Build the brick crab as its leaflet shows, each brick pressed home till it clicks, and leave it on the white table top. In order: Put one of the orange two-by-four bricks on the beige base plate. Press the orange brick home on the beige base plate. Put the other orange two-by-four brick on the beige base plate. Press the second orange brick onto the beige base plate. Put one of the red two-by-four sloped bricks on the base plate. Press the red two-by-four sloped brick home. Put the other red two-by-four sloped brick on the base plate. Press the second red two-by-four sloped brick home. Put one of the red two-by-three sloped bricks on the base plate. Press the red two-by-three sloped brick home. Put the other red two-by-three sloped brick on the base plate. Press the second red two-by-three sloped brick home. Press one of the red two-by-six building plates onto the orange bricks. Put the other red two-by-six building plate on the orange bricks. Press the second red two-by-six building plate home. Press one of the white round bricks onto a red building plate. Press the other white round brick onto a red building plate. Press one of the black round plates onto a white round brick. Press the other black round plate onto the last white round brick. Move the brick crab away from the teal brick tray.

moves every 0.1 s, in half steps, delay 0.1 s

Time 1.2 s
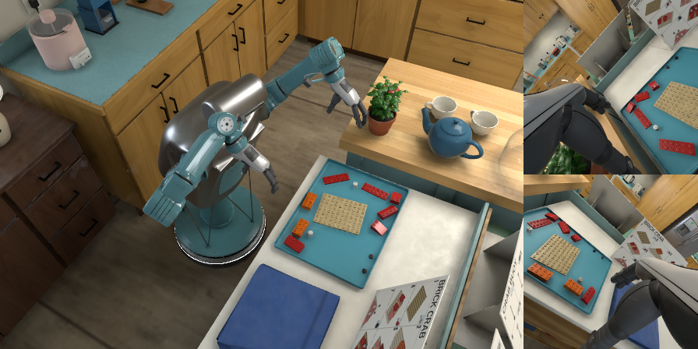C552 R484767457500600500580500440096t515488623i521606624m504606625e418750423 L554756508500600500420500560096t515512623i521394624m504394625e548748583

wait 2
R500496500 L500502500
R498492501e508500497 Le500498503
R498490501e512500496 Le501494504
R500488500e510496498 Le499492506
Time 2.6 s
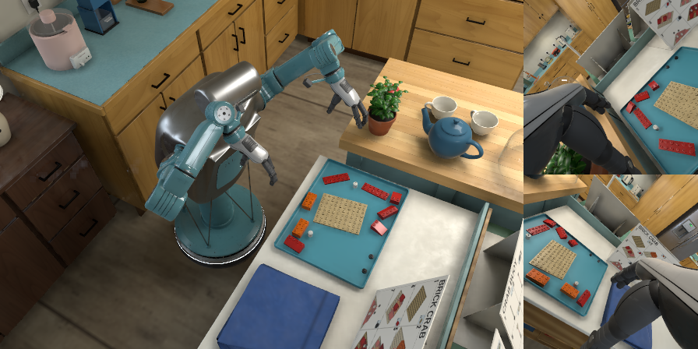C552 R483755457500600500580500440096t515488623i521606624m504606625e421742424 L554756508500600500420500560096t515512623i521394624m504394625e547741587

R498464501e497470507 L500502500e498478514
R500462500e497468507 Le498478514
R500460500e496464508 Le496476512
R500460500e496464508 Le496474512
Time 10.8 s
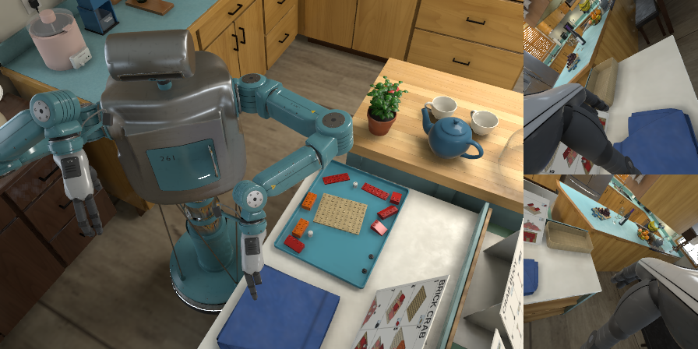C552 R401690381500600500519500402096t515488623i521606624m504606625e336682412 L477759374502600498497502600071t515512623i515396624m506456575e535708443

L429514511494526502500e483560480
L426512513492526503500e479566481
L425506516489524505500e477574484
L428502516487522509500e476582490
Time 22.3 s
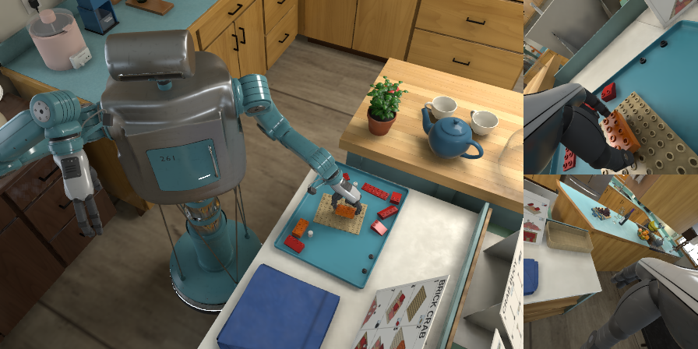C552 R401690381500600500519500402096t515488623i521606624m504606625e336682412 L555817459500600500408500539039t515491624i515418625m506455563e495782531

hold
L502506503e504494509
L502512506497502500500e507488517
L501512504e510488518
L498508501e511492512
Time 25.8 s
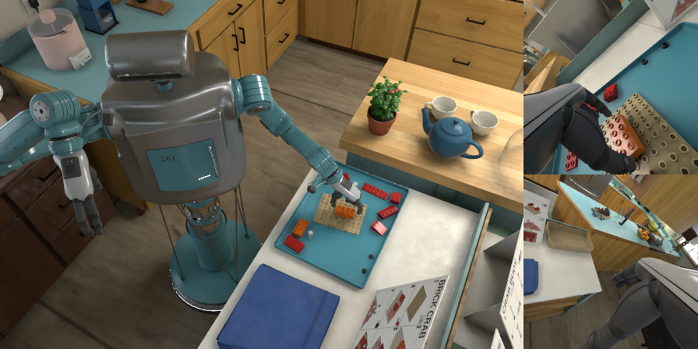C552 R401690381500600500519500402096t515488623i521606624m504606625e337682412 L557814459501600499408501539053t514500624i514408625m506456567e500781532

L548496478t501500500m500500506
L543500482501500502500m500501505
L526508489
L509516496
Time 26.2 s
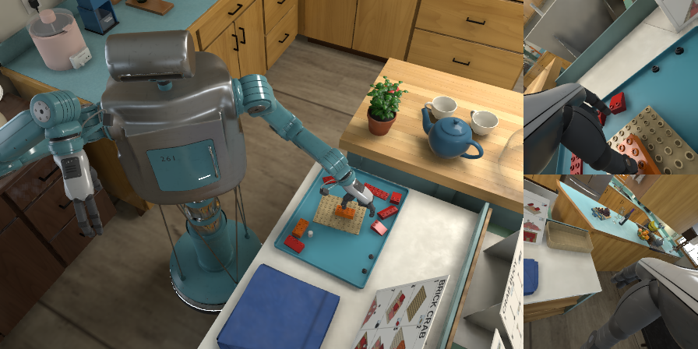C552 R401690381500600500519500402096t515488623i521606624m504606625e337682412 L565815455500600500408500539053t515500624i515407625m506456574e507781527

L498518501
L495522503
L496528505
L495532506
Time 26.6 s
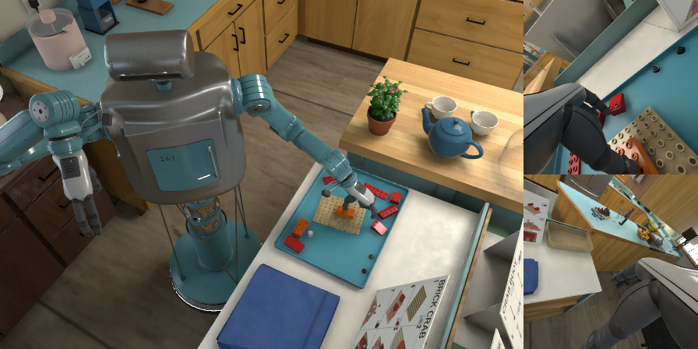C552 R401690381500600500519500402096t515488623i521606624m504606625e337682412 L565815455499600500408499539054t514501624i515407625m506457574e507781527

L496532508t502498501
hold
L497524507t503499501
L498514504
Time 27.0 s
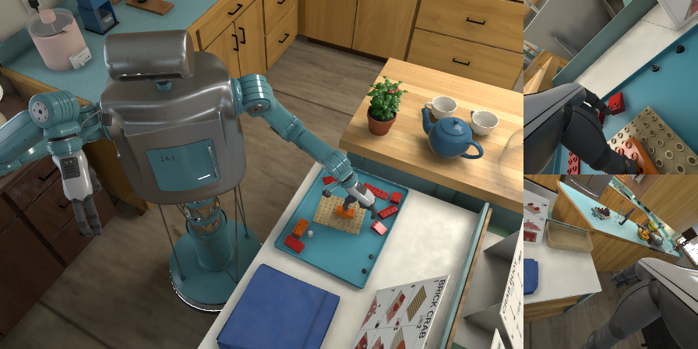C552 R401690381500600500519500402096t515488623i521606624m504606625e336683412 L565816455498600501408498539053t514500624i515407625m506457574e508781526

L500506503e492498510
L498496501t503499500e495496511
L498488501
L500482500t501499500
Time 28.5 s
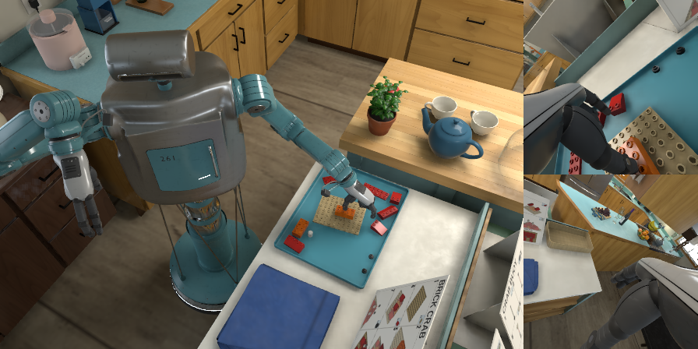C552 R401690381500600500519500402096t515488623i521606624m504606625e337682412 L565815455500600500408500539053t515500624i515407625m506457574e507781527

L496526505
L496530505
L496532508t499499500
L496532508
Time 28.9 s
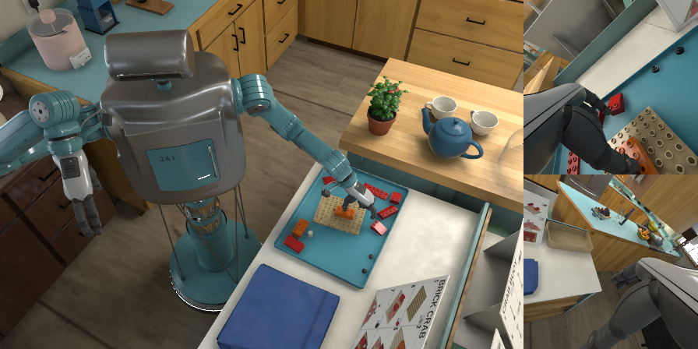C552 R401690381500600500519500402096t515488623i521606624m504606625e336682412 L565815455499600500408499539054t516501624i515407625m506457574e508781527

hold
L496524505
L498514504t498498500
L500504503
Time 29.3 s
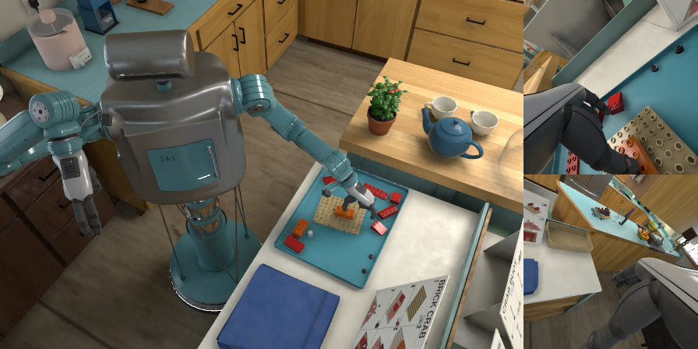C552 R401690381500600500519500402096t515488623i521606624m504606625e336683412 L565816455497600500408497539053t516500624i515407625m506457574e508781527

L501494502
L501486502t498499501
L500482500
L500488500t501501500
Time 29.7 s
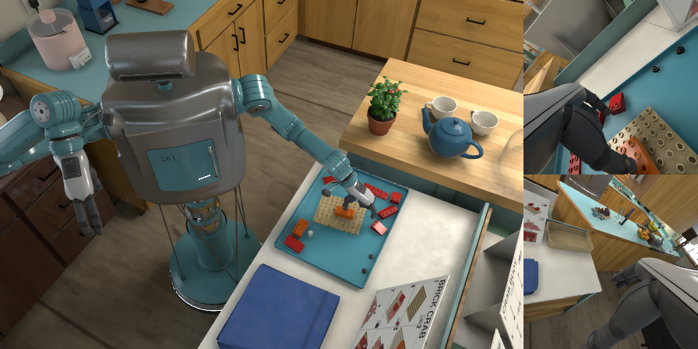C552 R401690381500600500519500402096t515488623i521606624m504606625e337682412 L565814455499600500408499539052t514499624i515407625m506457574e508781527

hold
hold
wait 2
L500500497 B500500501
L499500496 B500500502
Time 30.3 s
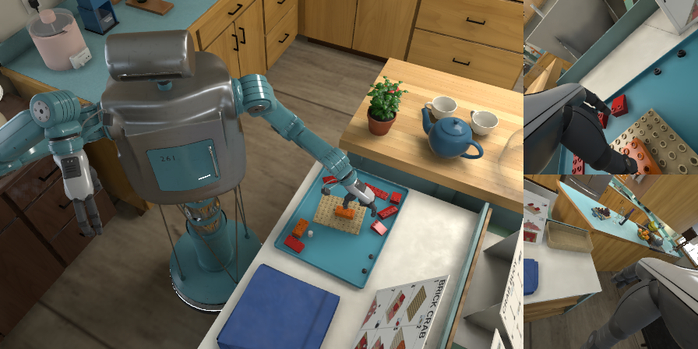C552 R401690381500600500519500402096t515488623i521606624m504606625e337682412 L565813455500600500408500539053t515500624i515407625m506457574e508780527

L498500494 B500500503
L496500491500502500500 B500500504
L496500488 B500500505
L495500486500502500500 B500500506
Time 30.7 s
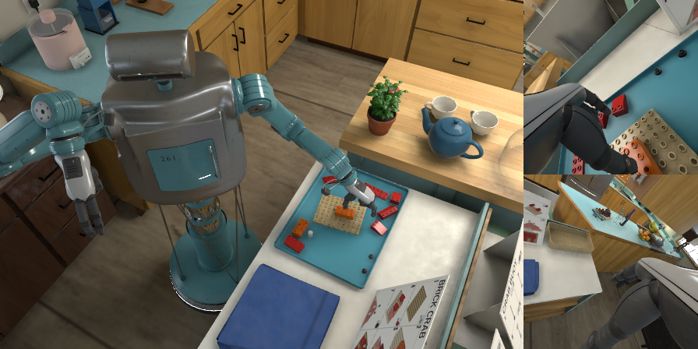C552 R403690381500600500520500402096t515488623i521606624m504606625e338682411 L565813455500600500408500539053t515500624i515407625m506457574e508781527

L496500483500504500500 B500501508
L495500482 B500501509
L493502480500504500500 B499500510
L492500479500504500500 B499500511
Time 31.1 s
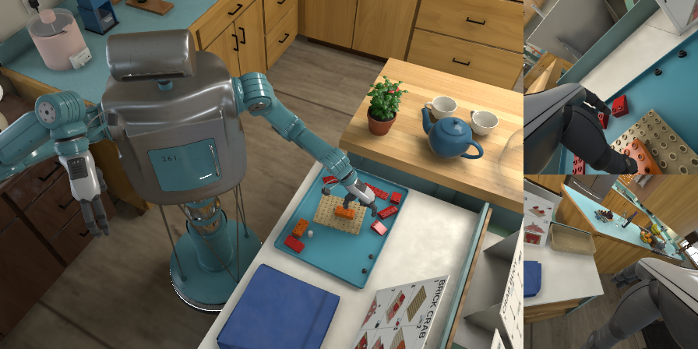C552 R406690381500600500522500403096t515488623i521606624m504606625e340682409 L565813455500600500408500538053t515500624i515407625m506457574e508782527

L490500475500506500500 B500500512
L490500472500506500500 B500501513
L493500469500506500500 B500501514
L491500470500506500500 B500501515
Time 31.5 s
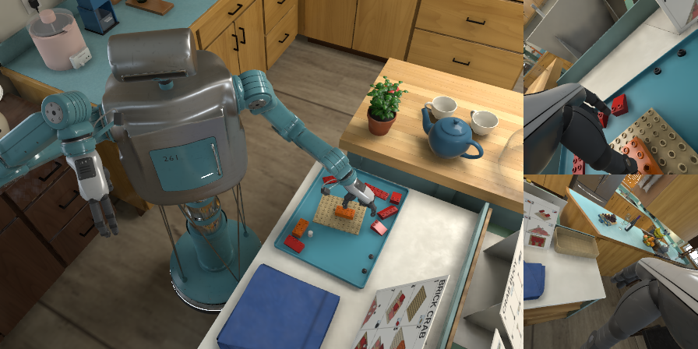C552 R410690380500600500526500403096t515488623i521606624m504606625e344682406 L565813455500600500408500539053t515500624i515407625m506457574e509782527

L490500468500506500500 B500500515
L487500465500506500500 B500500516
L486500463500508500500 B500500518
L488500462498508501500 B500501519
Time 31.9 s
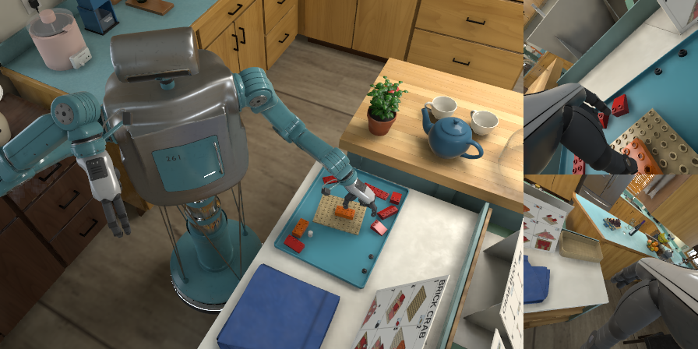C552 R416690380500600500531500405096t515488623i521606624m504606625e349682402 L565813455500600500408500538053t515500624i515407625m506457574e509783527

L487500460498508501500e514500478 B499501519
L486502459500508500500 B499501520
L484500457500508500500 B500501521
L485500454500508500500 B500501521
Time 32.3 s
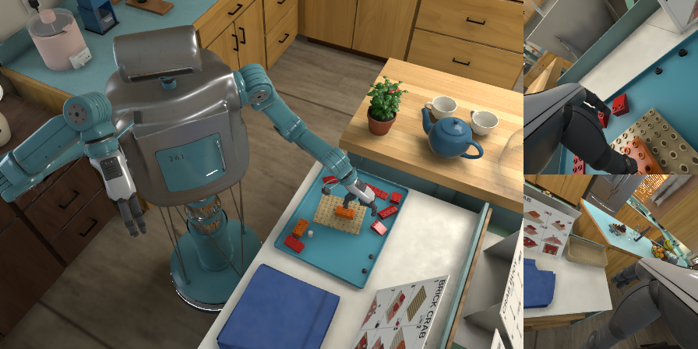C552 R424690381500600500537500407096t515488623i521606624m504606625e355682398 L565813456500600500408500538053t515500624i515407625m506457574e510784528

L487500453500510500500 B500500521
L485500454500510500500 B500500522
L482500454500510500500 B500501523
L483500451498510501500 B499501524
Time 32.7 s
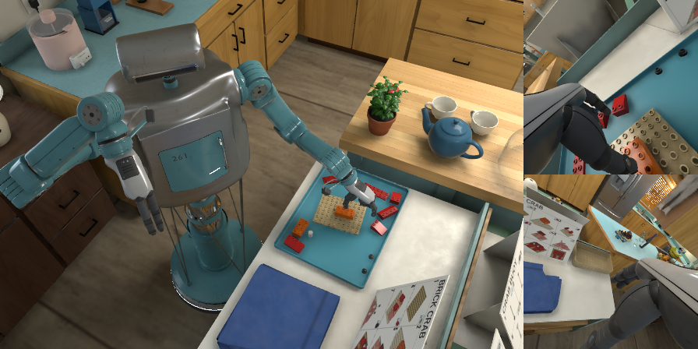C552 R432690381500600500543500410096t515488623i521606624m504606625e363682394 L565813456500600501408500538053t515500624i515407625m506457574e510785527

L485500452498510501500 B499501524
L483500451500510500500 B500501524
L482500449500510500500 B500501524
L483500448500510500500 B500501524
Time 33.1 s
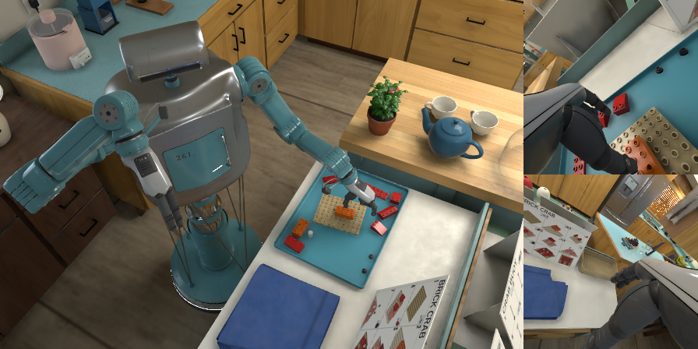C552 R441690382500600500549500413096t515488623i521606624m504606625e371682390 L565813456500600500408500538053t515500624i515407625m506457574e510785527

L484500450500510500500 B500501524
L483500451500510500500 B500501524
L482500449500510500500 B499500525
L482500447498510501500 B499500525
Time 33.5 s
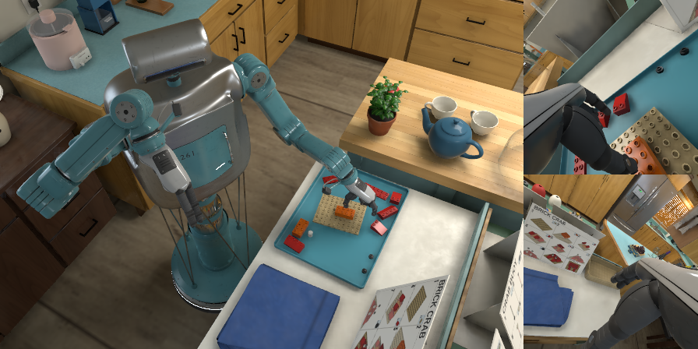C552 R450690384500600500556500417096t515488623i521606624m504606625e379682387 L565813456500600501408499538053t515500624i515407625m506457574e509786527

L483500448498510501500 B500501525
L484500450500510500500 B500501524
L484500450500510500500 B500501524
L483500451499510498500 B500501524
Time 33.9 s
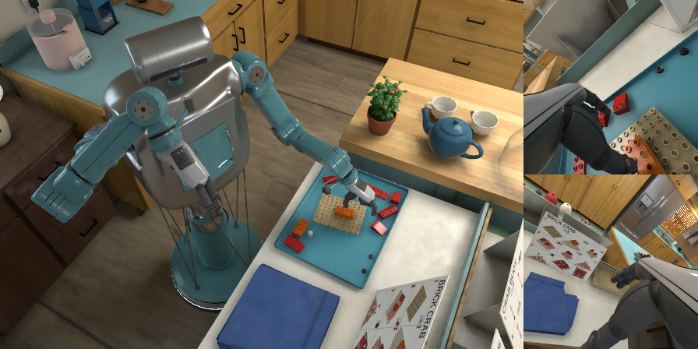C552 R459690387500600500562500421096t515488623i521606624m504606625e388682384 L566813456499600501408499538053t515500624i515407625m506457574e508785526

L483500451499510498500 B499501523
L484500453500508500500 B499501523
L484498453500508500500 B500501523
L484500453500510500500e507494475 B500501522
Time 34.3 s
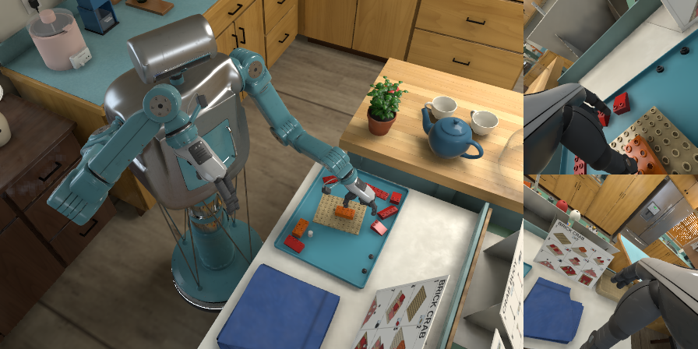C552 R467690391500600500567500426096t515488623i521606624m504606625e397682383 L565813457500600500407500537053t515500624i515407625m506457574e506785526

L487500453500510500500 B500500521
L484500457500508500500 B500500521
L484498457498508501500 B500501521
L487500460498508501500 B499501520
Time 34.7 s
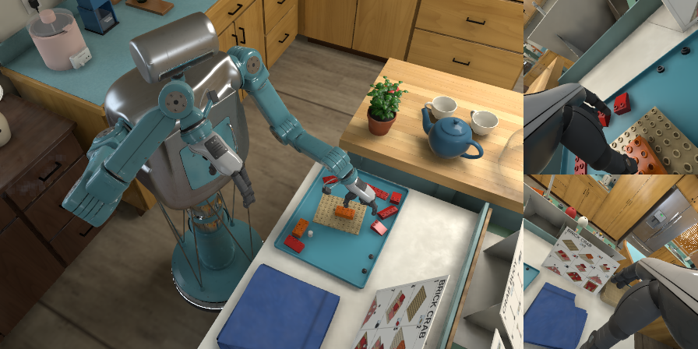C552 R474690394500600500572500431096t515488623i521606624m504606625e405682381 L565813457500600501407500537053t515500624i515407625m506457574e506784526

L488500462500508500500 B499501519
L486500463500508500500 B500501518
L488500462500508500500 B500500517
L489502464500506500500 B500500517
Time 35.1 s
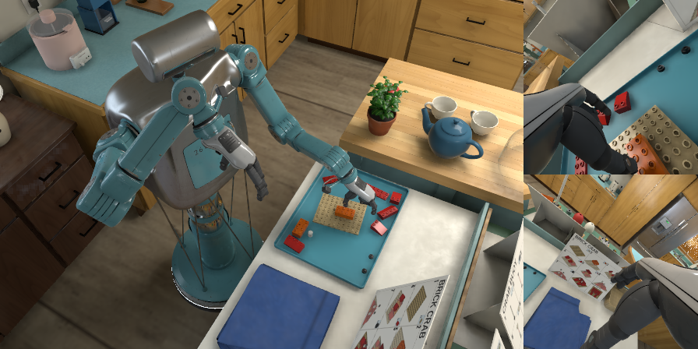C552 R480690397500600500576500435096t515488623i521606624m504606625e411682381 L566813457500600500407499538053t515500624i515407625m506457574e505783526

L490500468499506498500 B500501516
L492498471499506498500 B500501515
L492500471500506500500 B500500514
L490500472500506500500 B500500513
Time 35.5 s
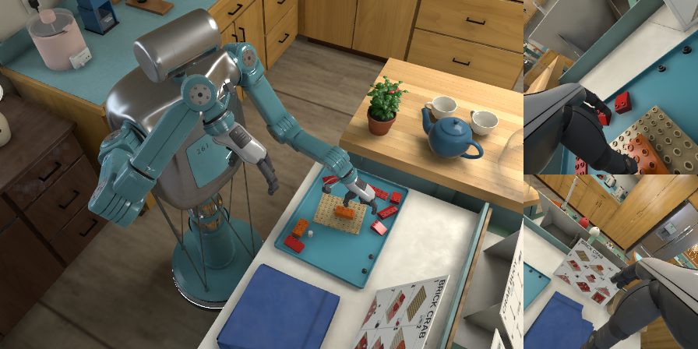C552 R486690401500600500579500439096t515488623i521606624m504606625e417682381 L566813457500600500407500537053t515500624i515407625m506457574e504782525

L492500474500504500500 B500500511
L492500479500504500500 B499501510
L493500480500504500500 B499501509
L496500483500504500500 B500500509
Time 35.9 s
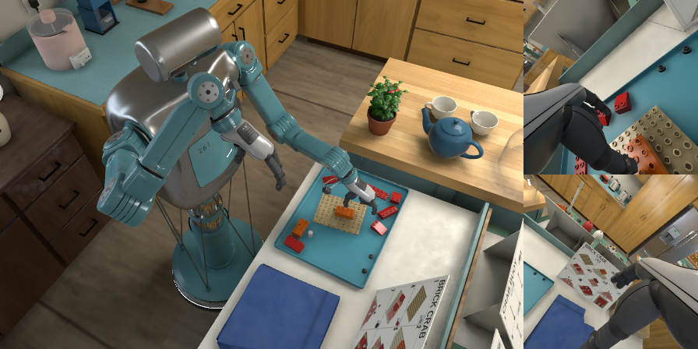C552 R489690403500600500581500442096t515488623i521606624m504606625e421682381 L566813457500600501407500537053t515500624i515407625m506457574e503781525

L497500485 B500500508
L495500486500502500500 B500500506
L496500491 B500500505
L497500492498502501500 B500500504
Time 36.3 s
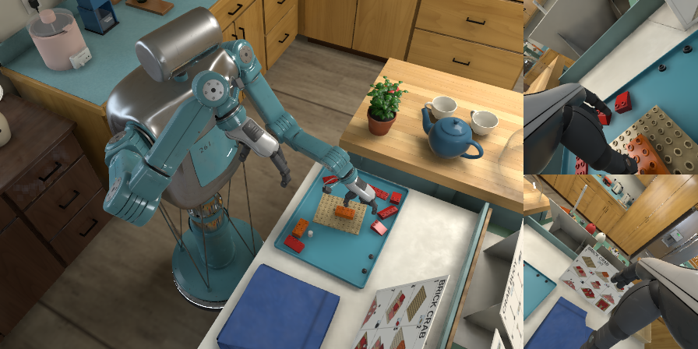C552 R491690404500600500582500443096t515488623i521606624m504606625e423682381 L566813457500600501407500537053t515500624i515407625m506457574e502781525

L498500494
B500500501
L499500498
hold
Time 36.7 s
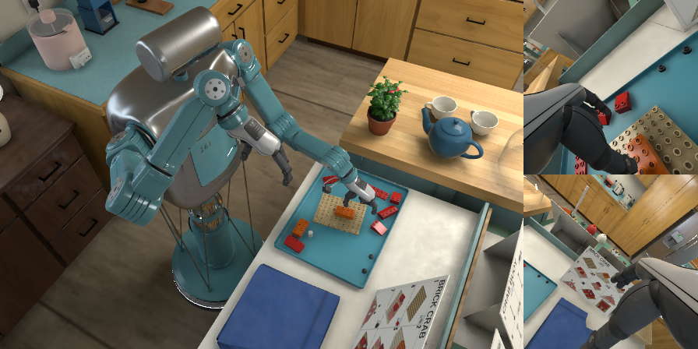C552 R492690405500600500583500444096t515488623i521606624m504606625e424682381 L566813457500600500407500537053t515500624i515407625m506457574e502780525

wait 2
Rm500499500
Ri498500500m500488501
Ri496500500m500457488
Ri495500500m501442464
Rm502457455
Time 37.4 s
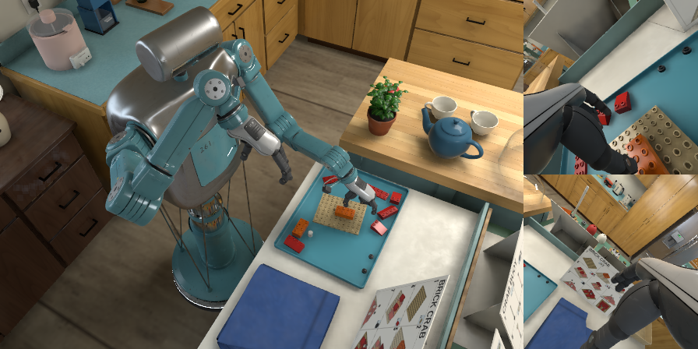C552 R492690405500600500583500444087t515488623i518605624m504575620e424682381 L566813457500600500407500537053t515500624i515407625m506457574e502780525

Ri498500500m502481466
hold
Rm500498493
Rm500499495
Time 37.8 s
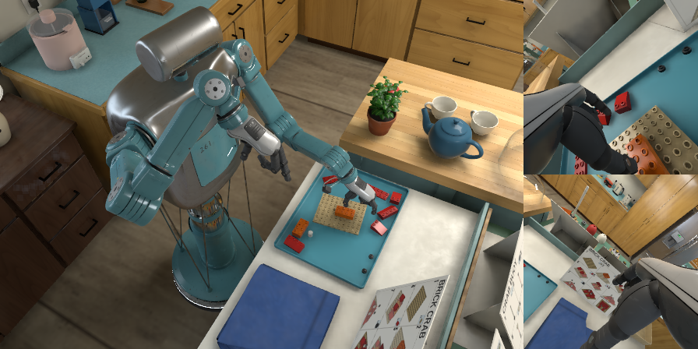C552 R492690405500600500583500444072t515488623i516605624m506544579e424682381 L566813457500600500407500537053t515500624i515407625m506457574e502780525

R502508503t500505501i500495501 L500494500500502500500t500494500i500506500
R506524513500498500500t500510501i500490501e494498499 L498482501500506500500t500489500i500512500e519494513
R514544524500494500500t500507502i500494502e489494498 L494478502498516501500t500487500i500513500e534488530
R520564535501492502500t500515502i500487502m500500498e494500499 L488486504498534504500t500498500i500501500e533490543
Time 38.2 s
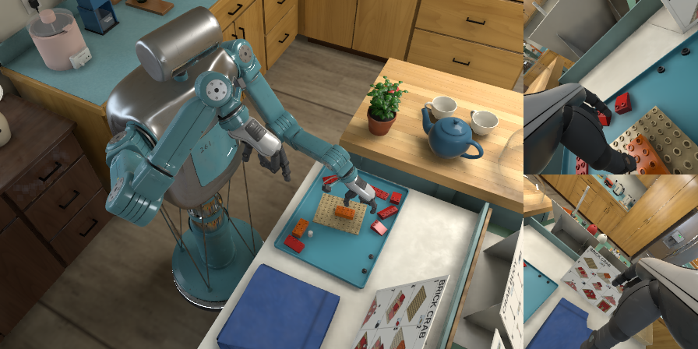C552 R493693407500600500583500445060t515495624i516598625m506543574e423682381 L565810457500600500408500540041t515492624i515416625m506457574e506779528

R526580543501490502500t500504500i500497500m500501500e510514498 L483496504497550507500t500493500i500507500m500500499e527492545
R528592546501490502500t500507501i500492501m500500499 L480502507497558510500t500501500i500502500m499500500
R529594548501490502500t500516500i500484500m500500497 L480500507497560510500t500497500i500505500
R528596551501488502500t500497499i500502499m500500501 L480498507496562508500i500502500m500500501
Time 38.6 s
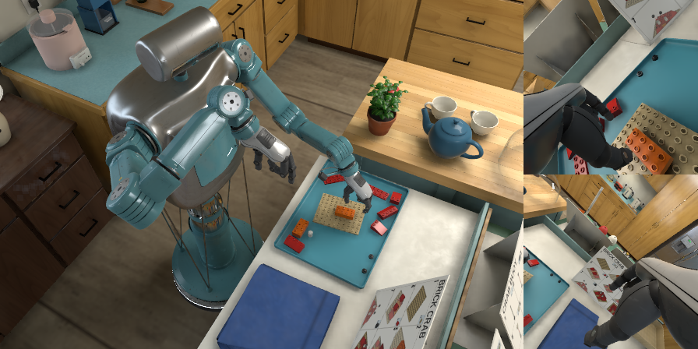C552 R498711416499600500587501451048t515503626i516590627m506544573e427687380 L561810458494600499429496570034t515488624i515421625m506457574e511777537

R528594551501488502500t500505500i500496500m500500499 L479500505496564508500t500487499i501513499m501500498
R528594551501488502500t500489498i500512498m500500502 L479500505494564509500t500499500i500501500m501500500
R528594551501490502500 L479500505495562511500t500499500i500497500
R528594551503490500500 L477500506497562510500m500500501
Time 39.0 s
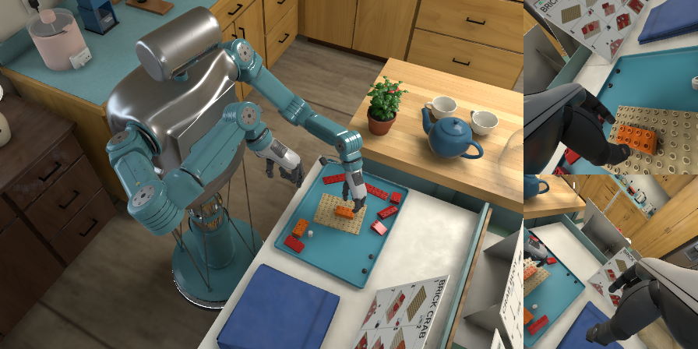C552 R504731427497600500591503458047t515505625i515589626m506543573e437695382 L556810460489599500468496595025t515482624i516427625m507457573e517773540

R530594550502488499500m500500501e548554515 L479498505496562508500t500501500e515484494
R529596548500488500500 L479500505496562508500e522476475
R527596549501488502500 L478500503497560510500
R528594551501490502500 L481500504497556507500
